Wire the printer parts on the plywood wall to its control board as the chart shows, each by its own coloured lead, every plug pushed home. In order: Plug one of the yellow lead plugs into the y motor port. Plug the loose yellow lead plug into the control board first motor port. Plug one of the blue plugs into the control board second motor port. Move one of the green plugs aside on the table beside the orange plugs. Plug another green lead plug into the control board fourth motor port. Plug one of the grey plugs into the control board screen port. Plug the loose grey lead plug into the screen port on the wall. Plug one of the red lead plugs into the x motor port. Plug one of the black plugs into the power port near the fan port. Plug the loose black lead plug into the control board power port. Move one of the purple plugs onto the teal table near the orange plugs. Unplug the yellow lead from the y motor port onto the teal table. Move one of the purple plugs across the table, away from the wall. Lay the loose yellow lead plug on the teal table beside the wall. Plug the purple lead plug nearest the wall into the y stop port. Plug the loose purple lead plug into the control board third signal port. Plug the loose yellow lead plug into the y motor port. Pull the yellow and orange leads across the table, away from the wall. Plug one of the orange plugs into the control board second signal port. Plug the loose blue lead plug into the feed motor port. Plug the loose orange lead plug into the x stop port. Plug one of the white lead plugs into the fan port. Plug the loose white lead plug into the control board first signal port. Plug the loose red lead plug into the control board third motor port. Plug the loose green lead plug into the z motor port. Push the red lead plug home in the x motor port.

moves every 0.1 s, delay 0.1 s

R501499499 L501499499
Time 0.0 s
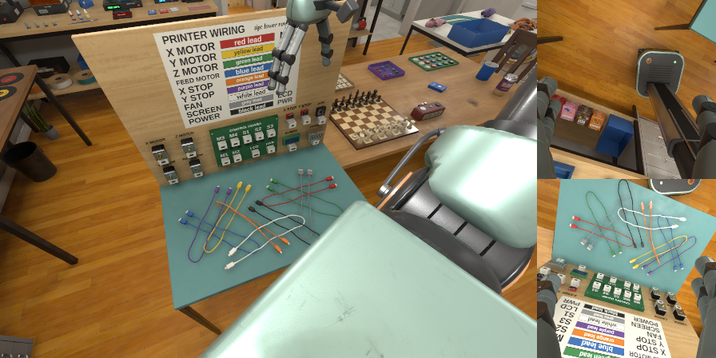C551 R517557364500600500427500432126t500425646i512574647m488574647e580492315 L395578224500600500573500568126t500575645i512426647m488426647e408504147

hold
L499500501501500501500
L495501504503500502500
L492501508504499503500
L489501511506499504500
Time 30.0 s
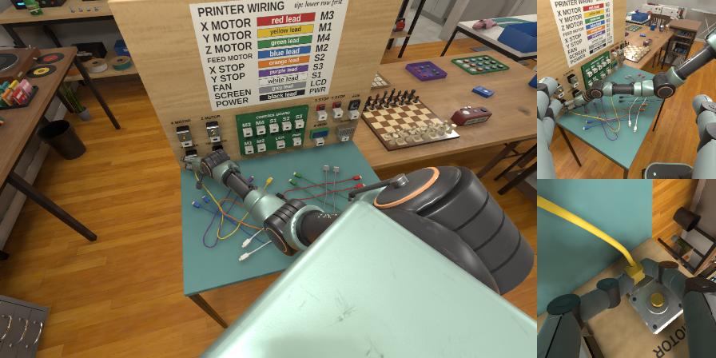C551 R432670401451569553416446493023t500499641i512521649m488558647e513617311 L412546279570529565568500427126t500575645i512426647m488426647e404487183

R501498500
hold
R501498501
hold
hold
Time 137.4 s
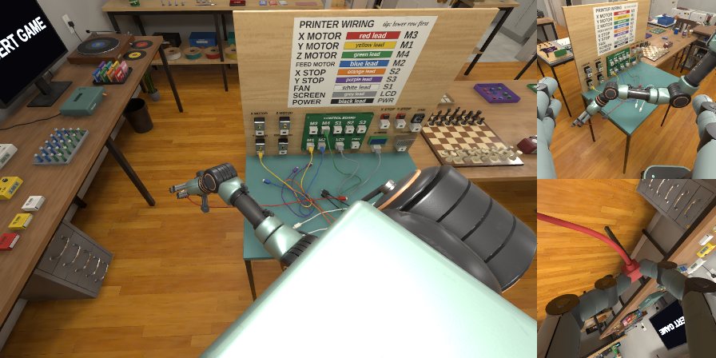C551 R431666369437572530425454453020t500496642i512519648m488547649e522626293 L412547279570529565568500427126t500575645i512426647m488426647e404488181

hold
hold
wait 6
R506485499500496500500
R511470499500492500500
R516454500500487501500
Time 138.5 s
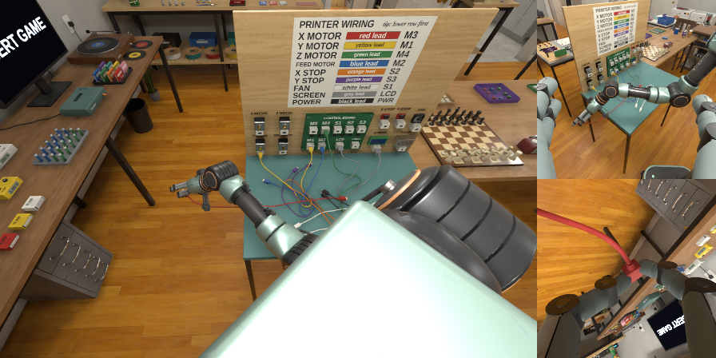C551 R432663369436572528427454450020t500496642i512519648m488547649e523626293 L412547279570529565568500427126t500575645i512426647m488426647e405488181

R520445500500485501500
R523439500500483500500
R524439499500483500500
R526437500500482500500
R526439500499482500500
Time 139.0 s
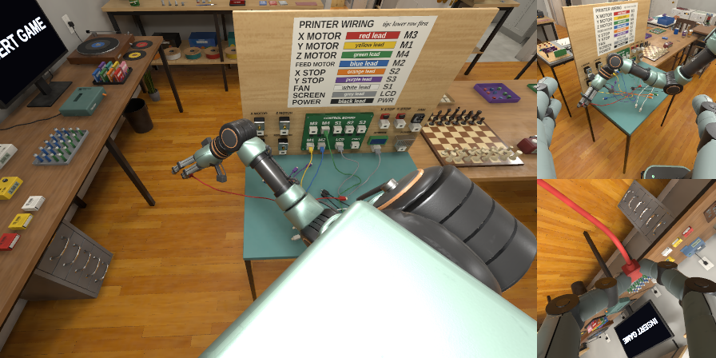C551 R443634368430571510443454432020t500496642i512519648m488547649e534623308 L412547279570529565568500427126t500575645i512426647m488426647e404488181

R528438499499483500500
R529439499500484500500
R530439498500485500500
R530440497499487501500
R530440496499490501500
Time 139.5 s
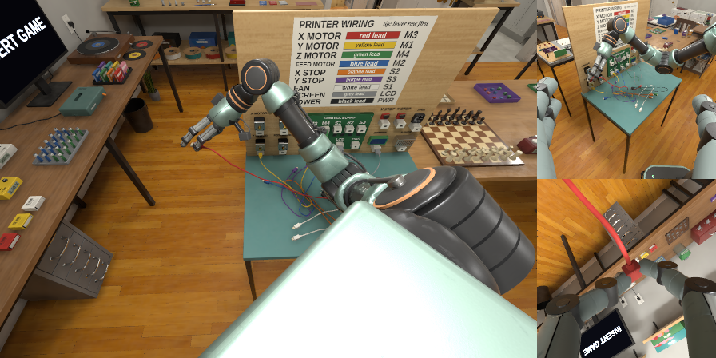C551 R457603367431572490464454419020t500496642i512519648m488547649e546609329 L412547279570529565568500427126t500575645i512426647m488426647e404488181

R530439496500492501500
R529440494500493502500
R527440491500494503500
R522438488500494505500
R516440484500494507500
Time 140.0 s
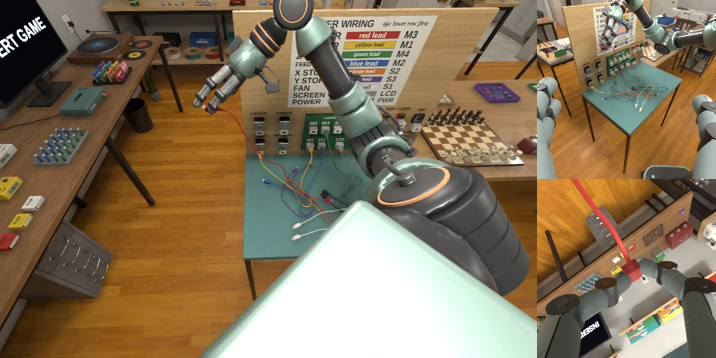C551 R472569363430568480478453414020t500496642i512519648m488547649e560585344 L412547279570529565568500427126t500575645i512426647m488426647e404488181

R503445476500494508500
R491458470500495506500
R486495476
R489533488500501499500
R500555502500504495500
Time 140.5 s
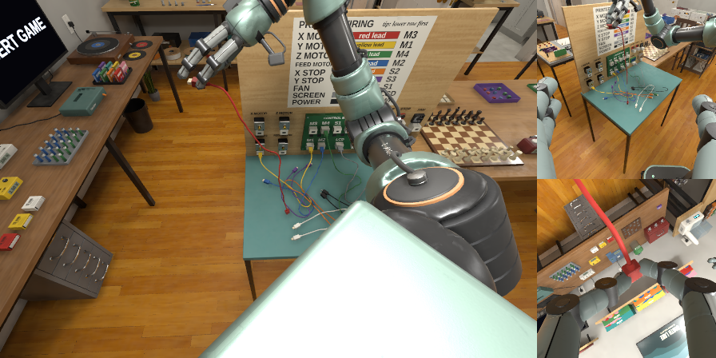C551 R470556353426563476487452413020t500496642i512519648m488547649e556581347 L412547279570529565568500427126t500575645i512426647m488426647e404487181

R512558512500506493500
R518559519499507493500
R519558521499508495500
R518557523500508497500
R518555524500509498500
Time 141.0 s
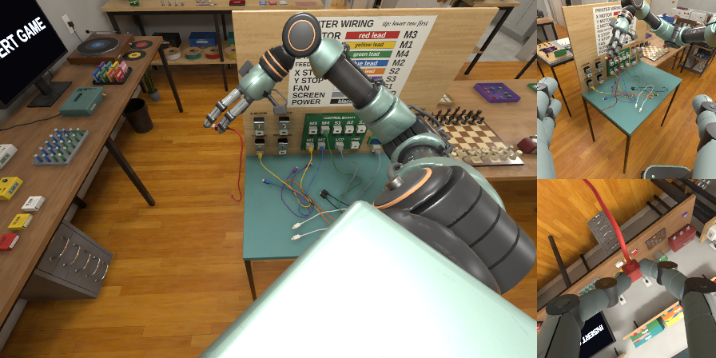C551 R476587361431570484472453416020t500496642i512519648m488547649e576584338 L412546279570529565568500427126t500575645i512426647m488426647e404488181

R518554526500511499500
R519553527500514499500
R520553528501517499500
R520553529501520499500
R519551530500523500500
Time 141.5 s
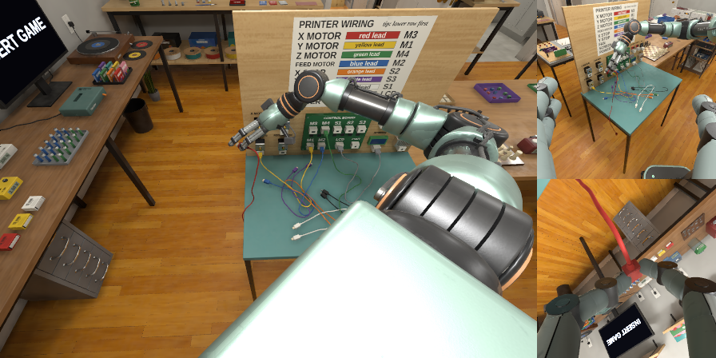C551 R485616376430571501452453426020t500496642i512519648m488547649e591575331 L412547279570529565568500427126t500575645i512426647m488426647e404488181

R517550531500526500500
R516550534500529500500
R513547536501531500500
R510543541501534500500
R506536545500535499500
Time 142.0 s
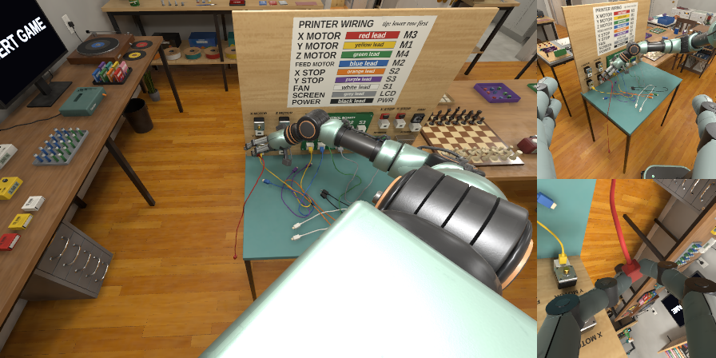C551 R494643396438571534423453458020t500496642i512519648m488547649e589593322 L412547279570529565568500427126t500575645i512426647m488426647e404487181

R503531551500536499500
R499522551501534500500
R496513544501529500500
R496506533500521500500
R498501518500512499500
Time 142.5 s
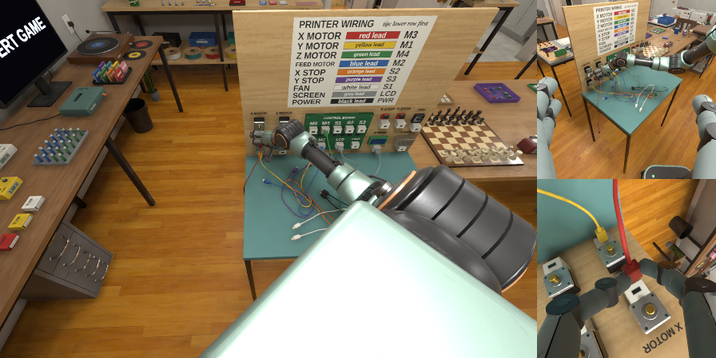C551 R495657421466571561412453506020t500496642i512519648m488547649e564613319 L412547279570529565568500427126t500575645i512426647m488426647e404487181

hold
R500497499501501500500
hold
R500498499
R500498500
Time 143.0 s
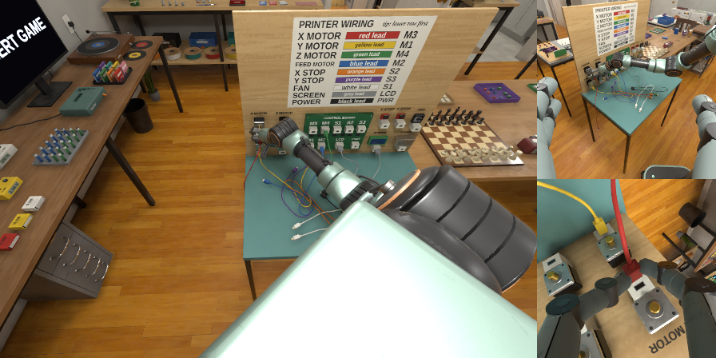C551 R495657424471571564412453512020t500496642i512519648m488547649e557614321 L412546279570529565568500427126t500575645i512426647m488426647e404488181

hold
hold
R500498499
hold
R500498499
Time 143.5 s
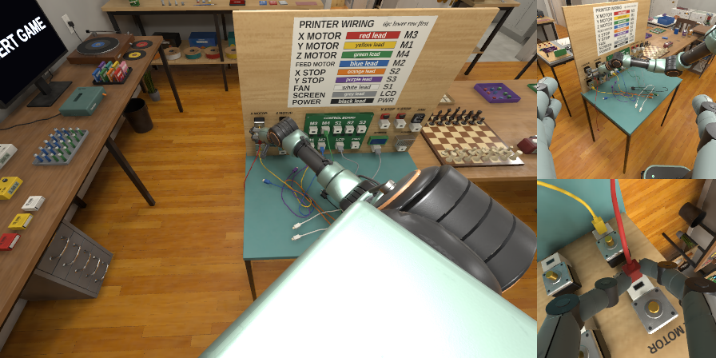C551 R495657424471571564412453512020t500496642i512519648m488547649e557614321 L412547279570529565568500427126t500575645i512426647m488426647e404487181

hold
hold
hold
hold
hold
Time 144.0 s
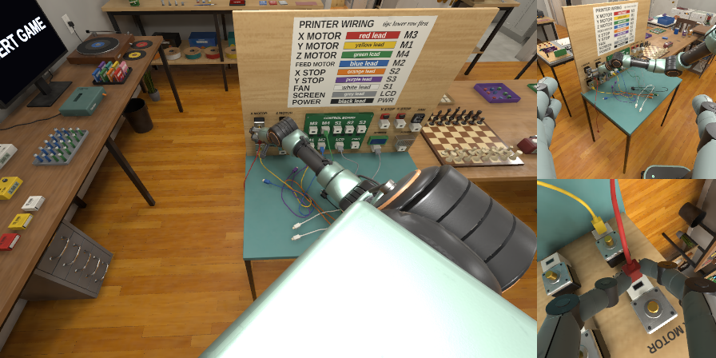C551 R495657424471571564412453512020t500496642i512519648m488547649e557614321 L412547279570529565568500427126t500575645i512426647m488426647e404487181

hold
hold
hold
hold
hold
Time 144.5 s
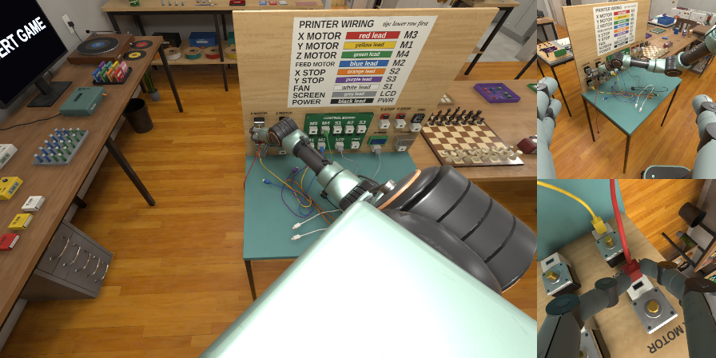C551 R495657424471571564412453512020t500496642i512519648m488547649e557614321 L412547279570529565568500427126t500575645i512426647m488426647e404487181

hold
hold
hold
hold
hold
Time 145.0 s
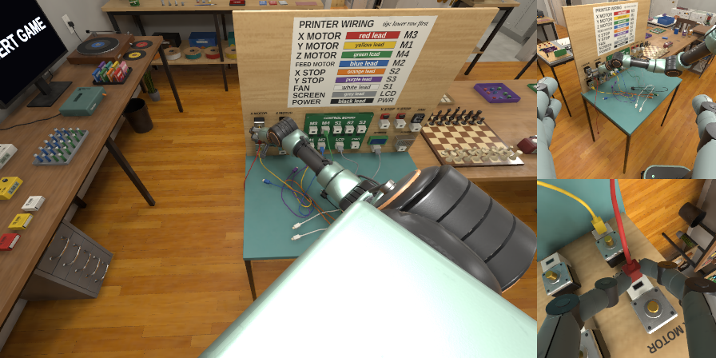C551 R495657424471571564412453512020t500496642i512519648m488547649e557614321 L412547279570529565568500427126t500575645i512426647m488426647e404487181

hold
hold
hold
hold
hold
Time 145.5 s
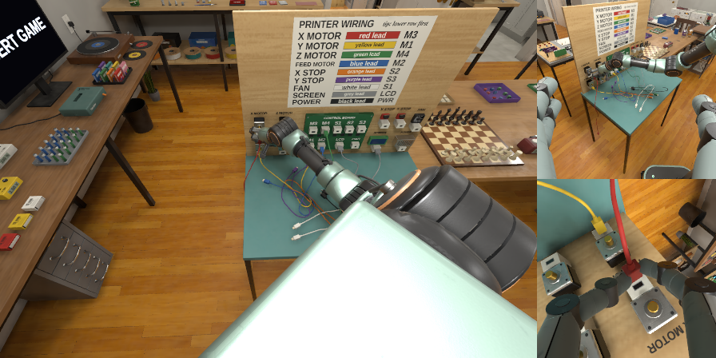C551 R495657424471571564412453512020t500496642i512519648m488547649e557614321 L412547279570529565568500427126t500575645i512426647m488426647e404487181

hold
hold
hold
hold
hold
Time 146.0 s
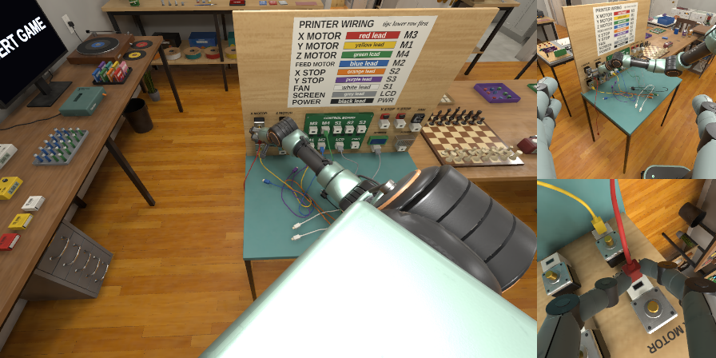C551 R495657424471571564412453512020t500496642i512519648m488547649e557614321 L412547279570529565568500427126t500575645i512426647m488426647e404487181

hold
hold
hold
hold
hold
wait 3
